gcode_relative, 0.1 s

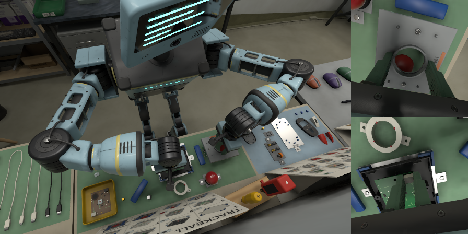R 474 -60 52, 0 1 -100, -2 -100 -1, 15. L 444 175 68, -2 -3 -100, -100 1 2, 57. Base. Camera 639 -105 727, -50 17 -85, 29 96 3

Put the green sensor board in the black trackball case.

T1 G91 G1 X0.2 Y0.1 Z-2.3 A-0.4 B-0.2 C0.0 S0.0
T2 G91 G1 X0.0 Y0.0 Z0.0 A0.0 B0.0 C0.0 S44.8
